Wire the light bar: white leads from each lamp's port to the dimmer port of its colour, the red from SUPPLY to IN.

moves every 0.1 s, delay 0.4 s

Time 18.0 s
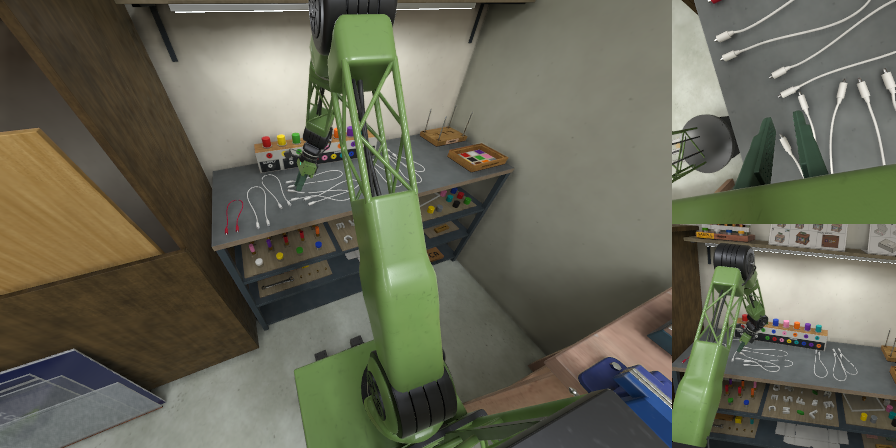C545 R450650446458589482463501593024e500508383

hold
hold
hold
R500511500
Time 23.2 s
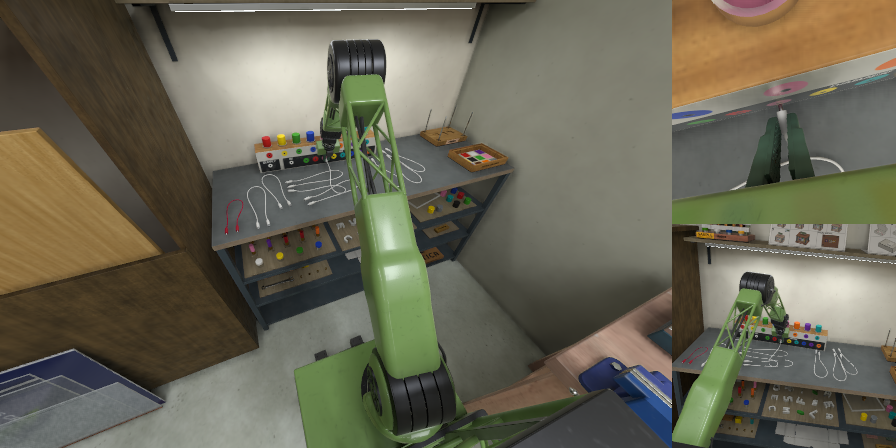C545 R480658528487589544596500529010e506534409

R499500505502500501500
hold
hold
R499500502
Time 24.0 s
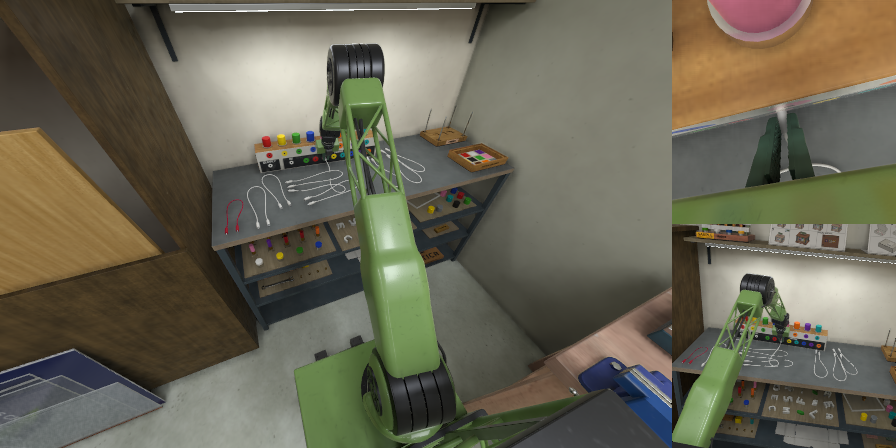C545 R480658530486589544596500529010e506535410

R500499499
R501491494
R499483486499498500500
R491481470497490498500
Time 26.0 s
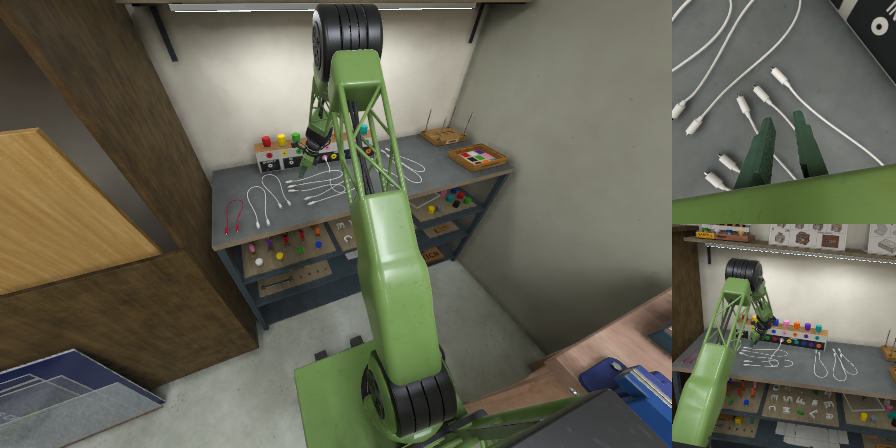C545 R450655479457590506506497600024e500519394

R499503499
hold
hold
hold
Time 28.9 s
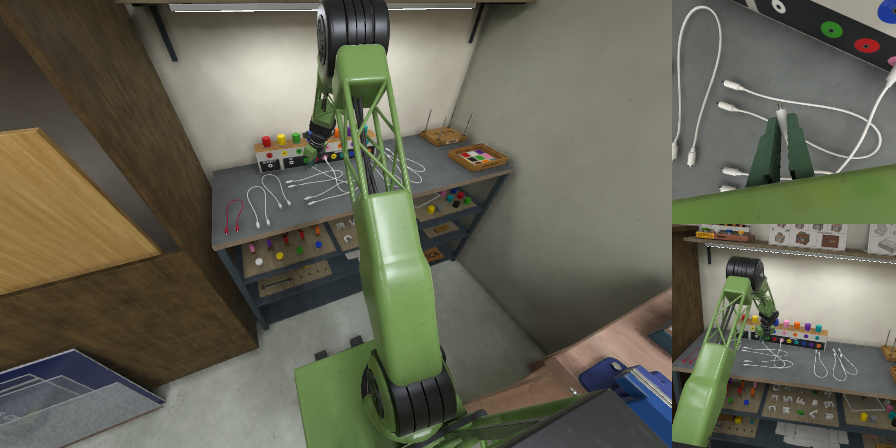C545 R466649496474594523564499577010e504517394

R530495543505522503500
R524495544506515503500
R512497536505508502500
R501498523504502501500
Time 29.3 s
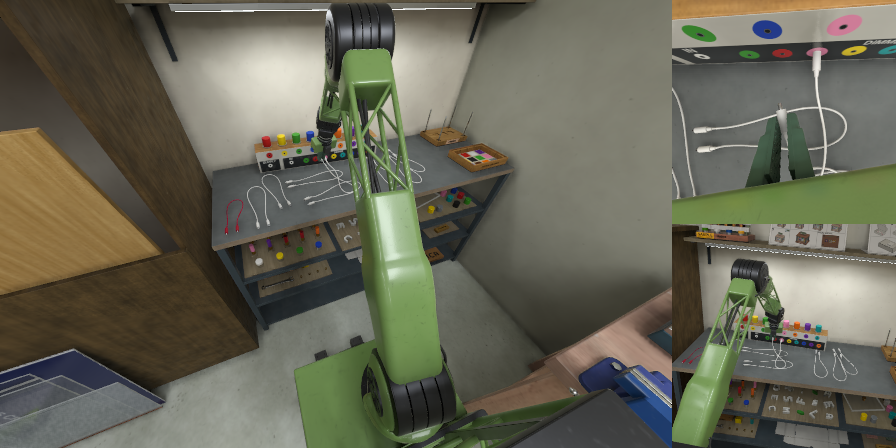C545 R478646511484592535590500543010e507520397

R498500511502500500500
R499500503
hold
hold
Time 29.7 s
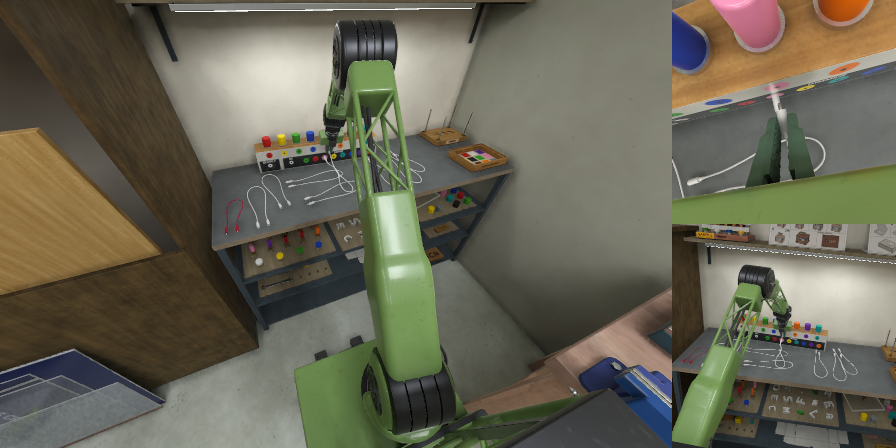C545 R484645525486589543596501529010e510525402

R499500502
R498499505
R497500507
R497500507
R497500509
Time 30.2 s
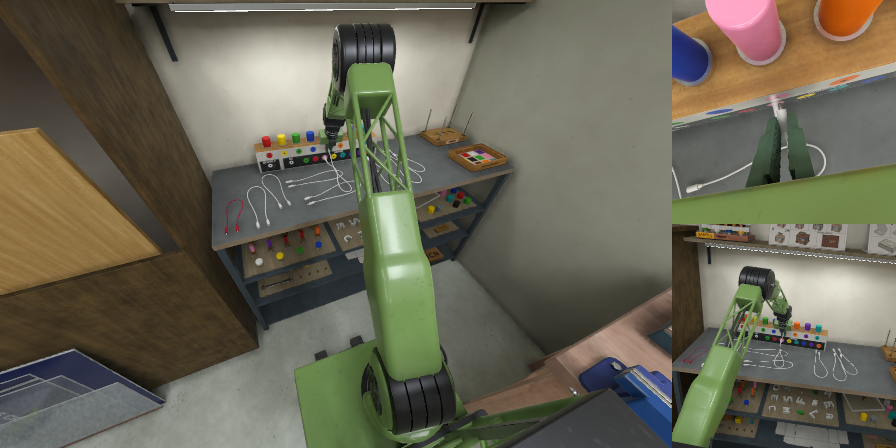C545 R484645527486589544596500529010e510527404

R497500511
R497500509
hold
hold
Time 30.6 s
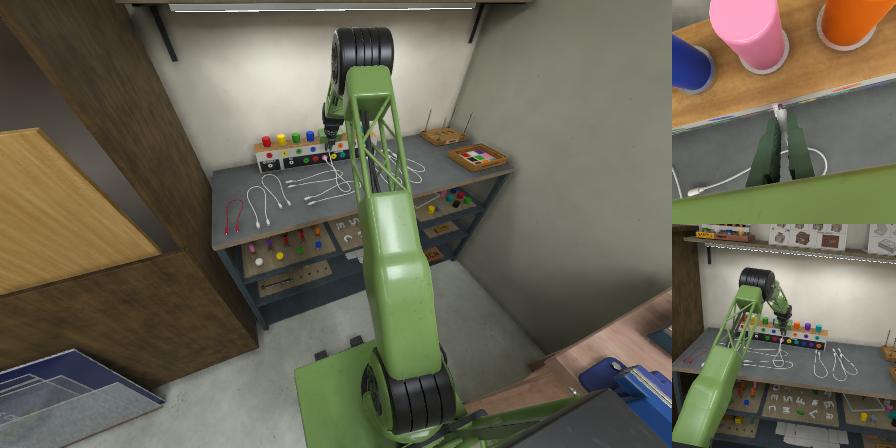C545 R483645529487589543596500529010e509528405

R499500503
R500500500502500500514
hold
R499500499
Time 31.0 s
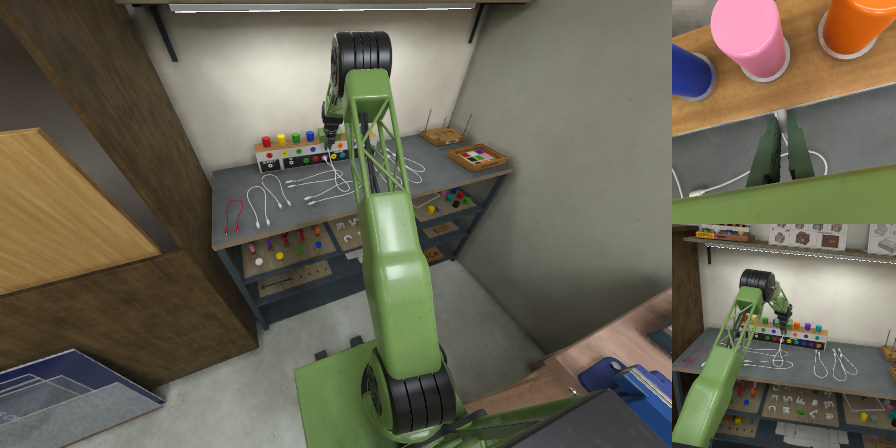C545 R483645531487590542596500529010e509530407

hold
R501498499
R502488494
R502477485500498500500
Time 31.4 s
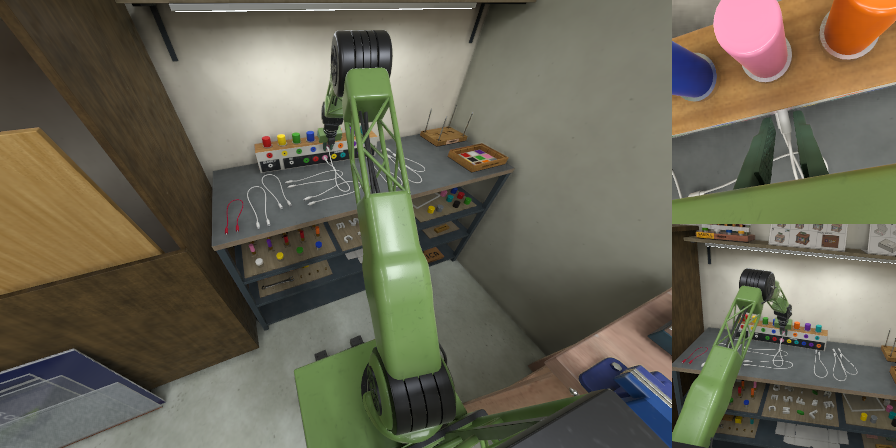C545 R483645531487589543596500529024e509529406

R494475469498487497500
R484484458495475494500
R478496460495470493500
R477506468495469494500
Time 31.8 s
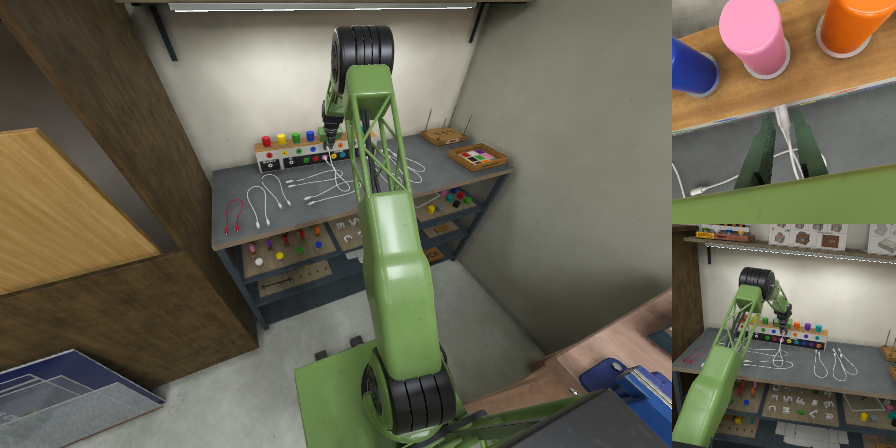C545 R483641529487589544596500530024e509527404

R475512473495468496500
R474513474496467498500
R474514474496467499500
R474516474497467501500
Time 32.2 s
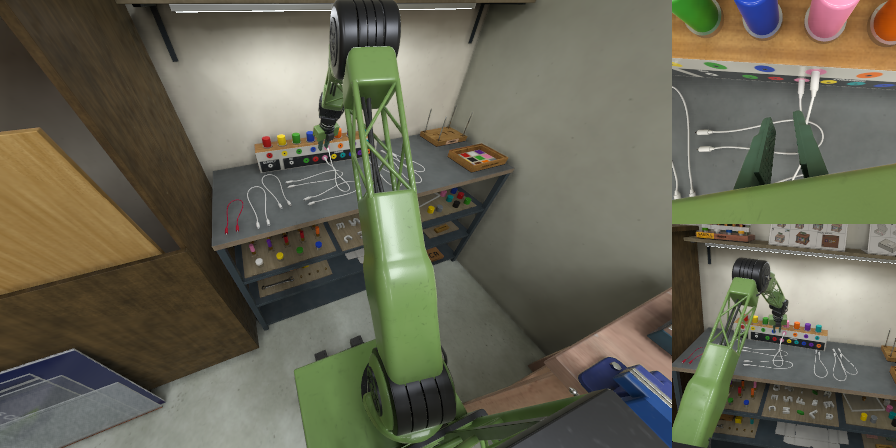C545 R475637511480593531575494566024e508517395

R473516474498466503500
R473514474499466505500
R473514475500466507500
R472515473500467508500
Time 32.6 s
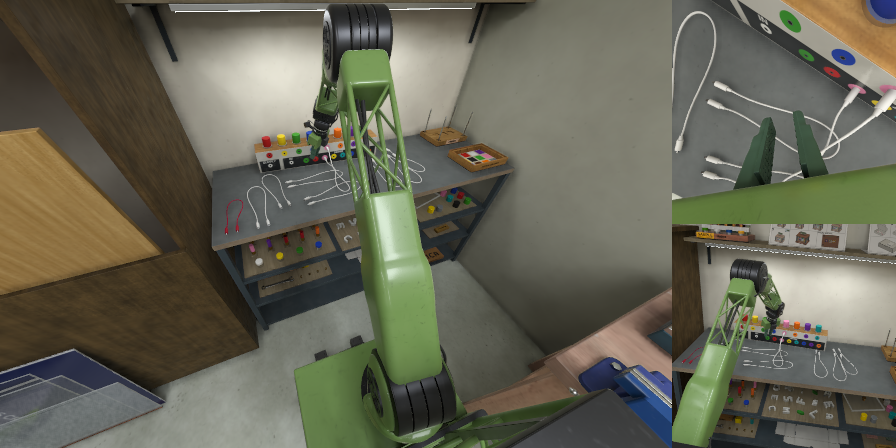C545 R464643499470595513533497594024e505520397

R467519467499469508500
R464521464499474507500
R471520472498485504500
R482516483497494501500
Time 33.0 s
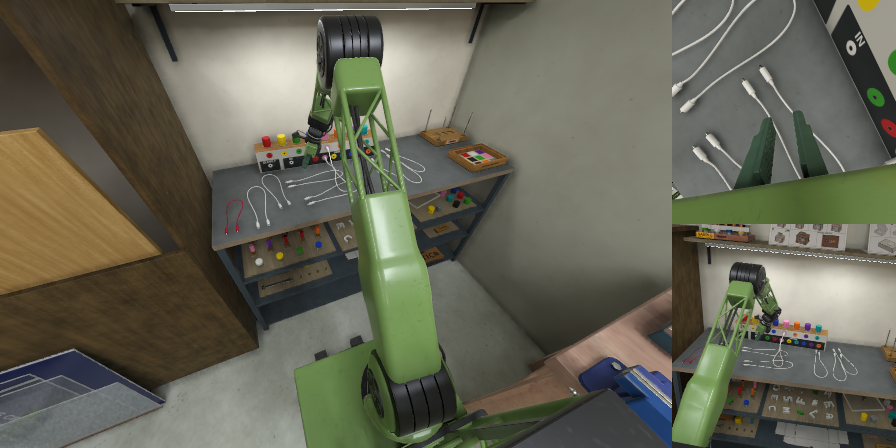C545 R452649488460591494482498598024e500524400

R493510492
R498504497
hold
hold
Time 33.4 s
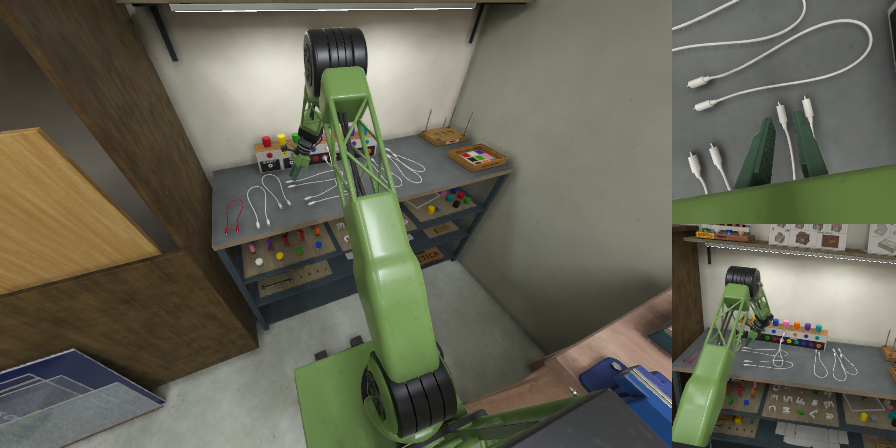C545 R439658475457588481458499591024e493529402

hold
R500507500499501500500
R501515500
R501518500500501499500
R500515499500501500476
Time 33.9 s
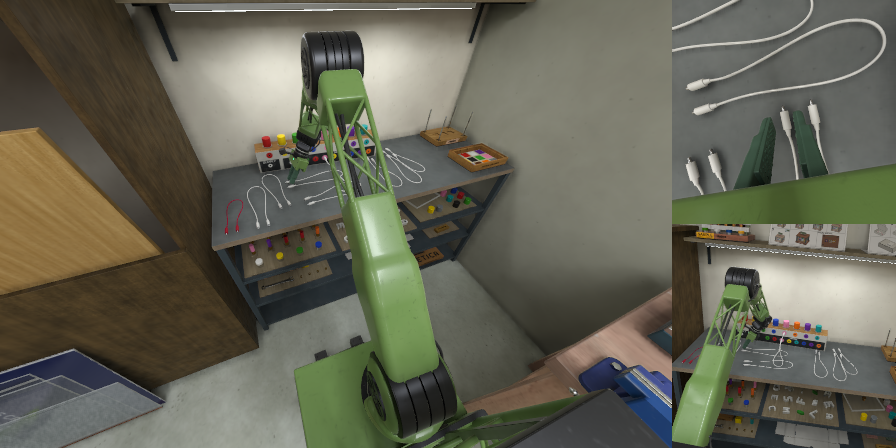C545 R439659475457588481458499591024e493529402

R499510499500500500500
R500505500
hold
hold
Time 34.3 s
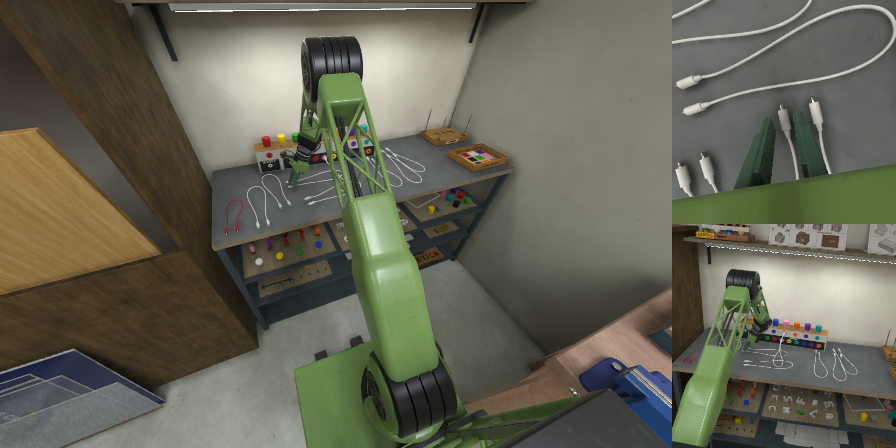C545 R439664475457588480459500591024e492532404

hold
R501486502502501501500
R504473506503503500500
R512470515503512496500
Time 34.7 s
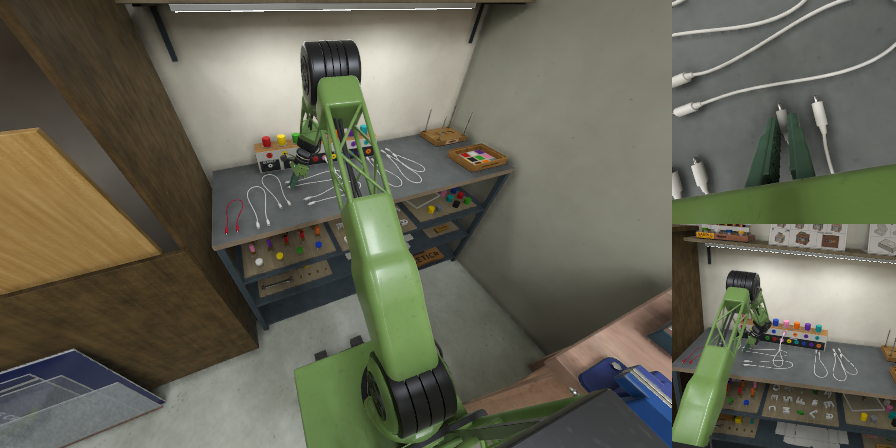C545 R439667474457588480459500591011e492533405

R517478524502523492500
R519485525501529491500
R518492523500531491500
R518497522500532492500
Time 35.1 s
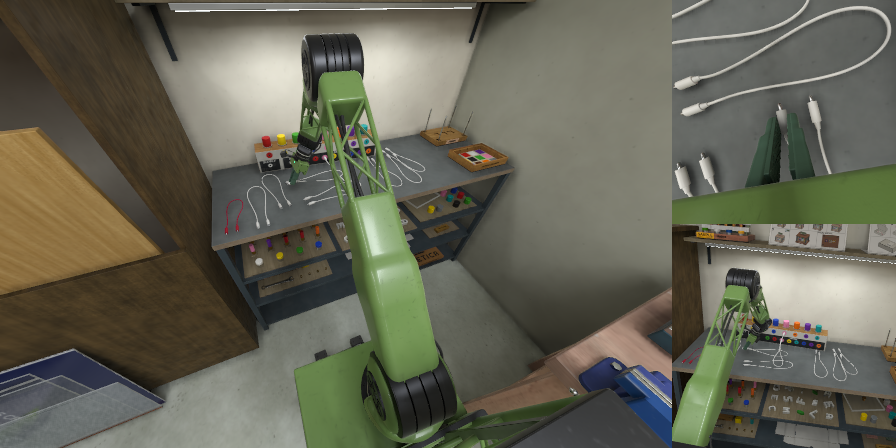C545 R440659477457589485463498593011e494527401

R517498522501533494500
R517499522502532496500
R517500522503531498500
R517500522503531500500
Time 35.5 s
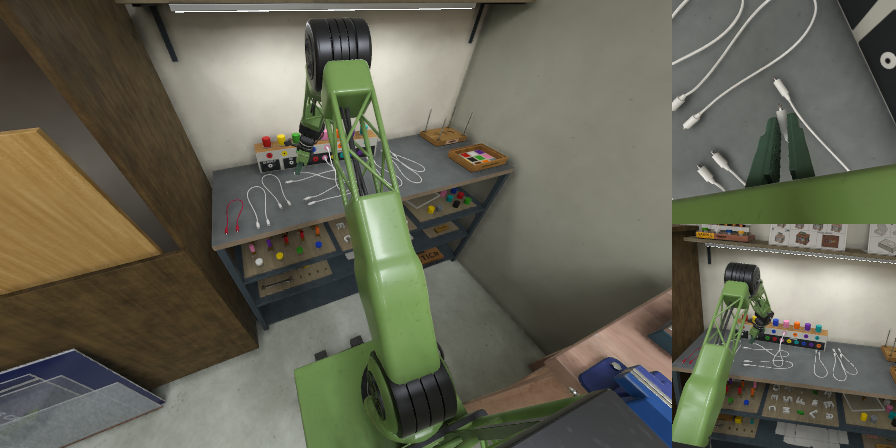C545 R447654486465594500500500600011e496524398

R517500522504531502500
R517500522504531503500
R516500521505530504500
R516502523505528506500
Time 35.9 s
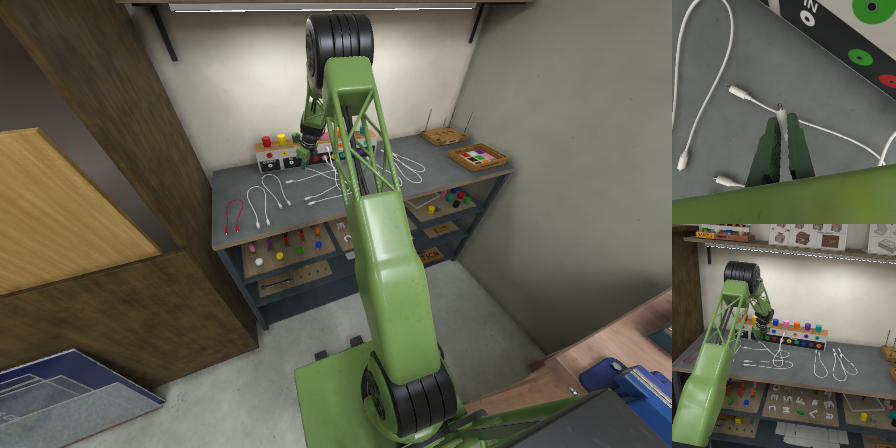C545 R455653496475595517547496588011e497522397

R517506531505526507500
R517509538505521507500
R509512533504512504500
R502512522503504501500
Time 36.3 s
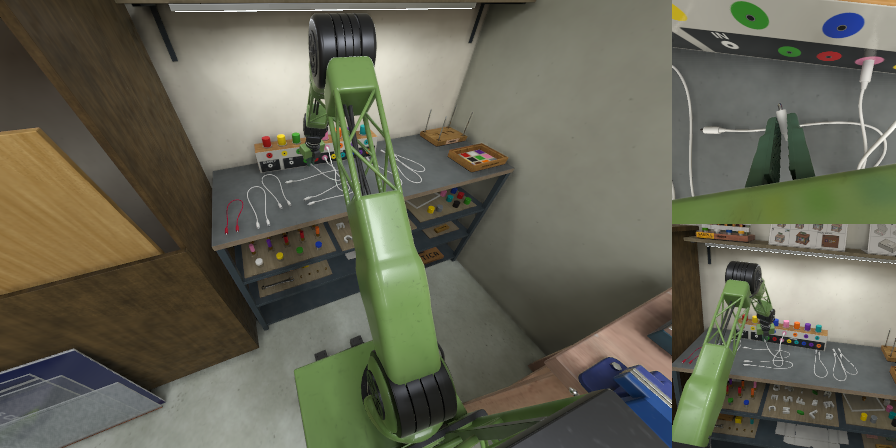C545 R462653506483593533582495557011e498522397

R498508511
R500503504
R500500501
hold
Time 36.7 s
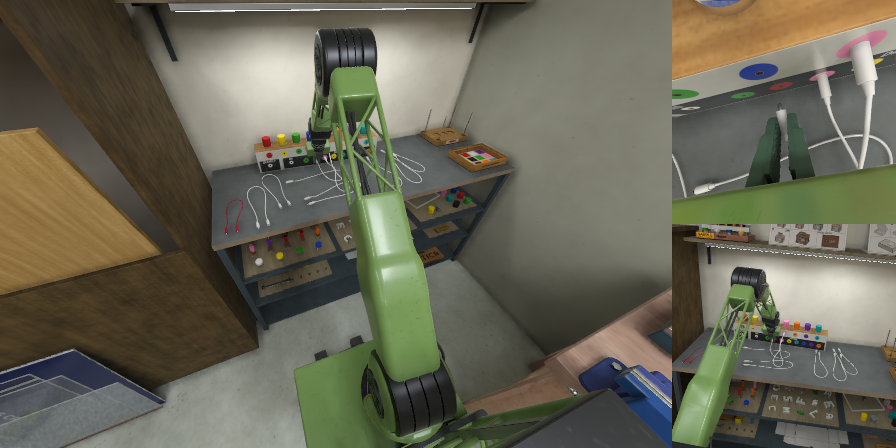C545 R468657521486589544596500529011e499531405

hold
hold
R500500501
R499500503
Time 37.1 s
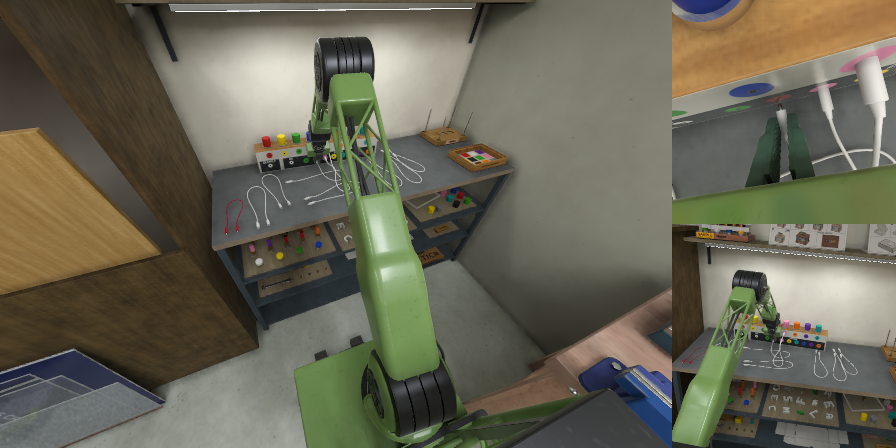C545 R468659523486588545596500529011e499532406

R499500505
R498500507
R498500509
R497500511
R497500510
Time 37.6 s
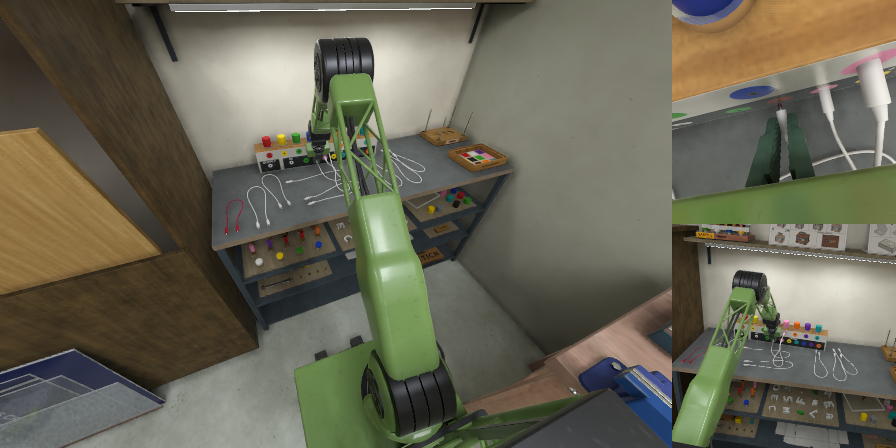C545 R468659524486588545596500530011e499533407

hold
hold
R499500502
R500500500502500501513
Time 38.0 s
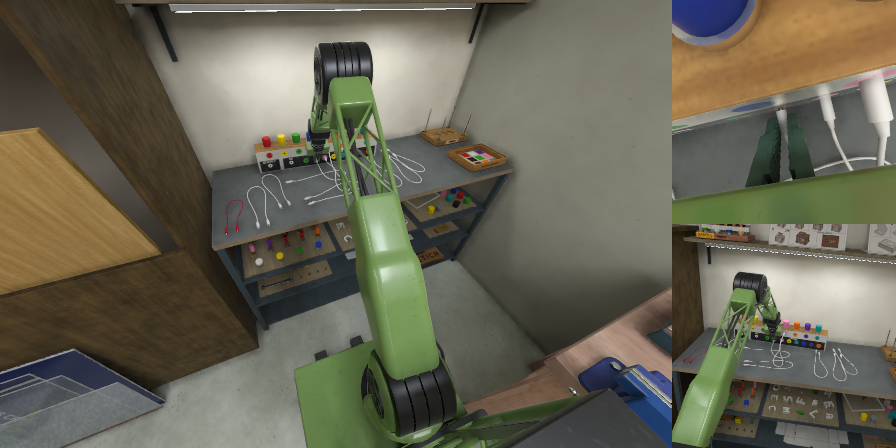C545 R467659526487589544596500530011e499534408

R500500499
hold
R500500500500500500500
R500498499
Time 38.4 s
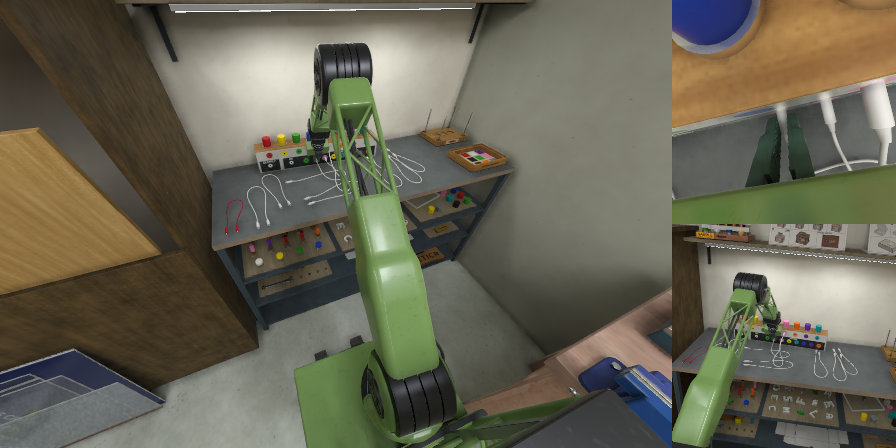C545 R467659526487589544596500529011e499534408

R500490493
R498482485499498499500
R492482478497488496500
R487490473495478493500
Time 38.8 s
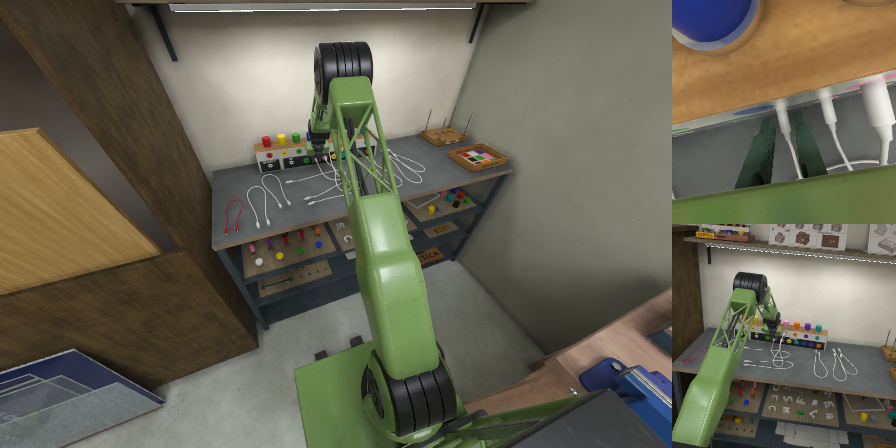C545 R467659526486588545596500529024e499534408

R485495474494473492500
R484497478494471493500
R484501481495471495500
R484503482495470497500
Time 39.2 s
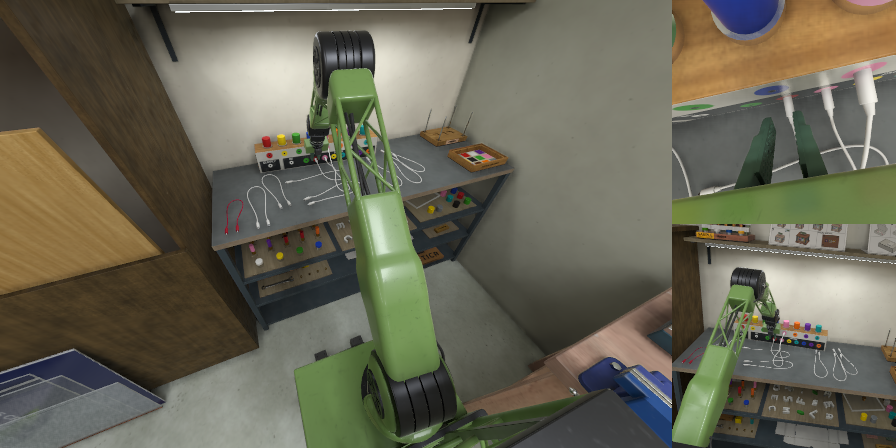C545 R465652519485590540591497541024e499527402

R484503482495469499500
R484504483496468500500
R484503483498468502500
R483503482498468504500
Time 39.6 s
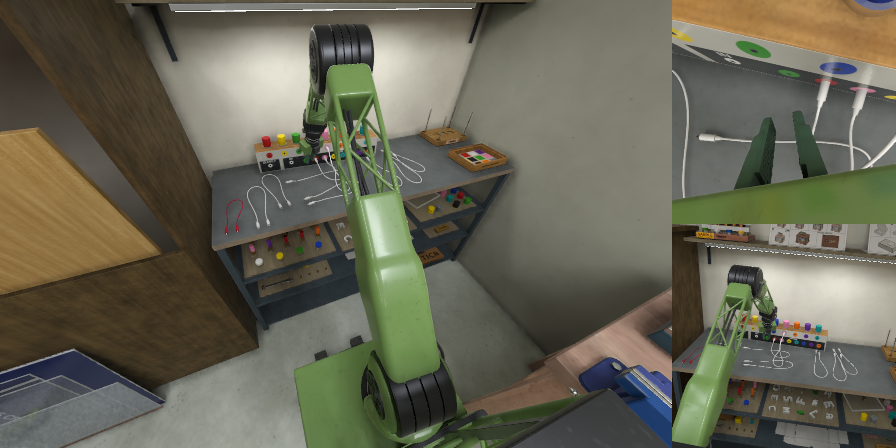C545 R458652509479594525564494576024e497527401

R483503482498467506500
R482503482499467507500
R478505478500468509500
R472506472499470510500
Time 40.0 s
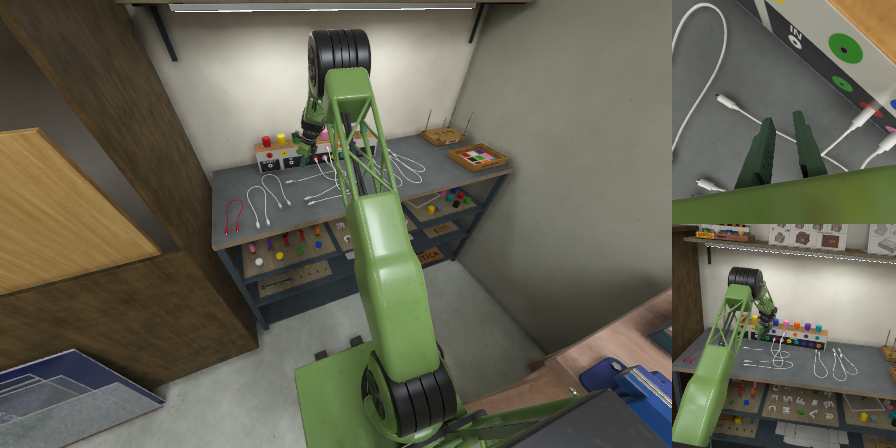C545 R451653501470595508521498598024e496530403

R474508474498479506500
R481510480498491502500
R489508488
R497505496499499500500
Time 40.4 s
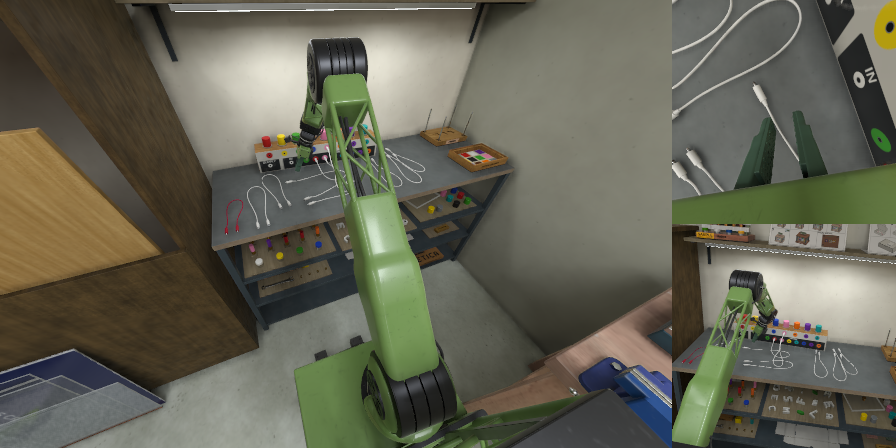C545 R442655491460591489472499596024e494534406

R500502500
hold
hold
hold
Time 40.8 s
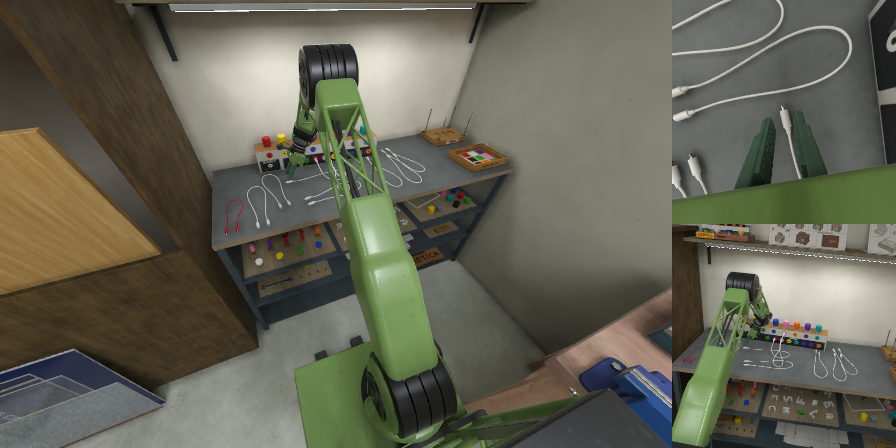C545 R435658484458589482459500591024e490535406

R500508500
R500516499
R500518500
R500514500500500500476
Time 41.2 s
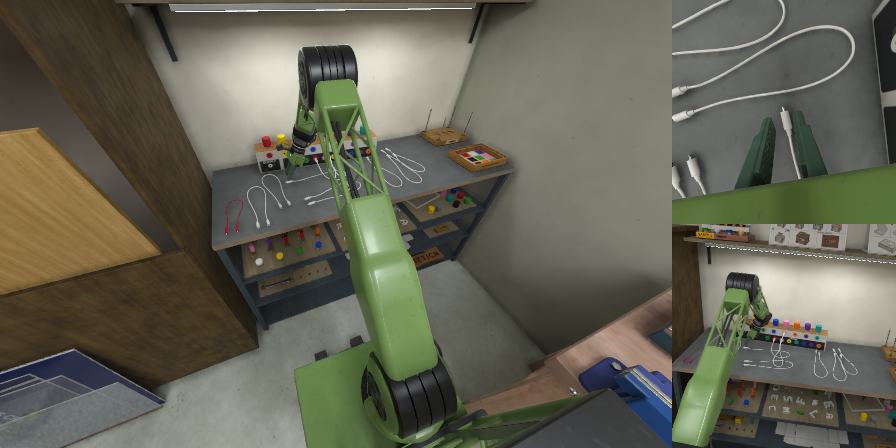C545 R435659484459589481459500591024e490535406

R499509500
R499505500
hold
hold
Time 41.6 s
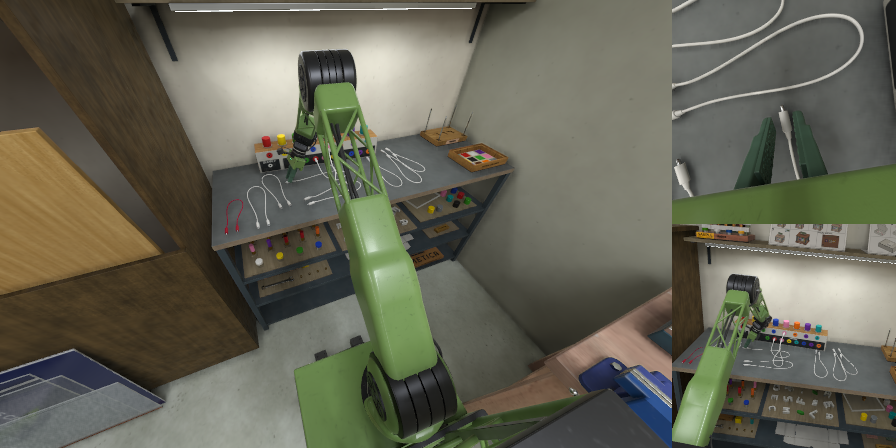C545 R435664484459589481459500591024e489538408

hold
hold
hold
hold
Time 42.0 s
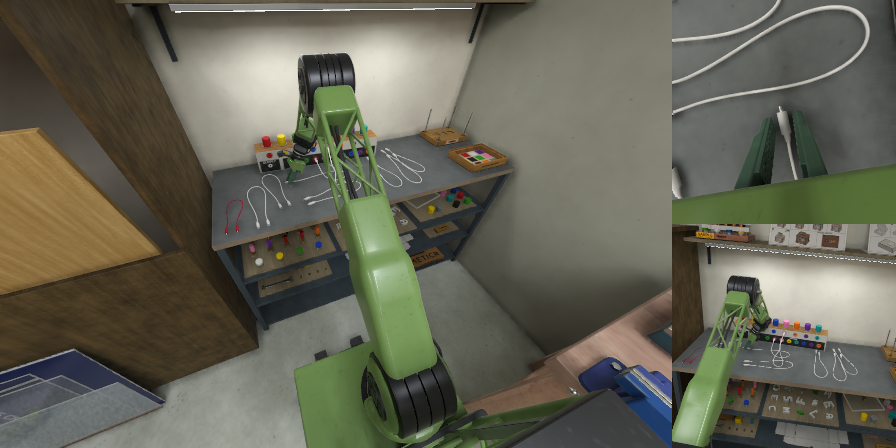C545 R434666484459589481459500591023e489539409

R499486500502501500500
R497473501503503500500
R496471503502511495500
R494480506499521490500
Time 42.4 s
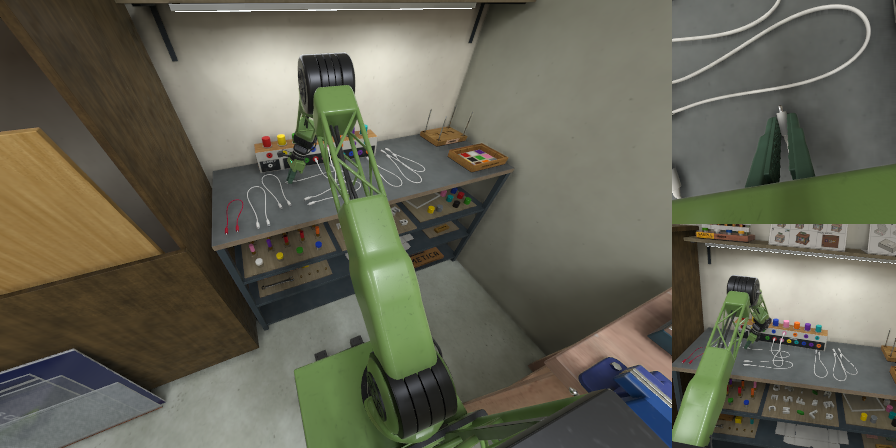C545 R434667484459589481459500591010e489539409

R492485506499526489500
R493488505500527489500
R493492505500527491500
R492493506501527493500
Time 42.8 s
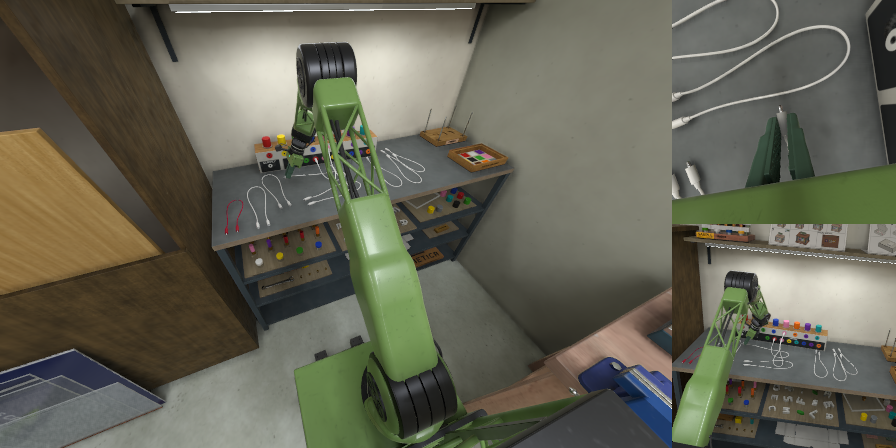C545 R433657485461591488470500596010e488532402

R492493507502528494500
R491494507503528495500
R491495507504527497500
R491495507505527499500
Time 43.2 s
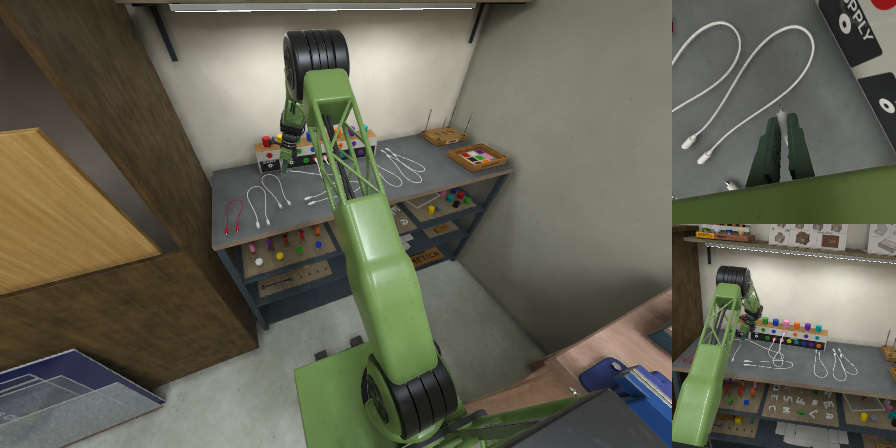C545 R430653487472596500506502600010e484528398

R490495507505527501500
R490495507505527502500
R491496508505526504500
R490496508505526505500
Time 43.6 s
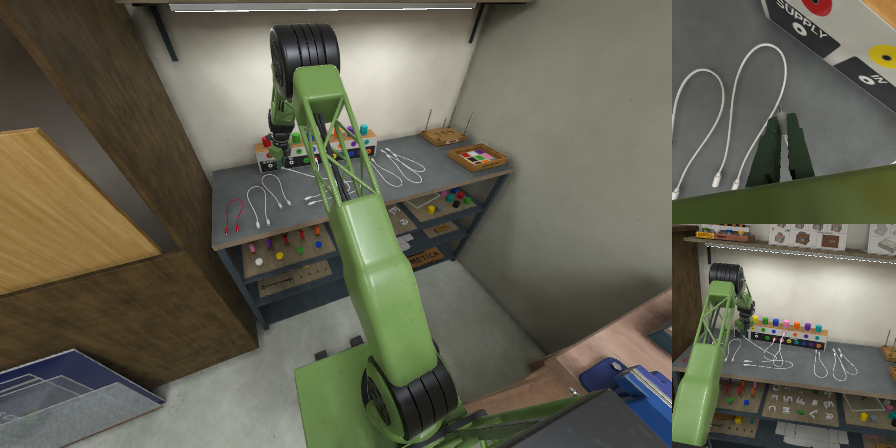C545 R426650490482597515551496586010e477525392

R488495511506525506500
R482494517507524508500
R480494521507519509500
R484496523506510506500
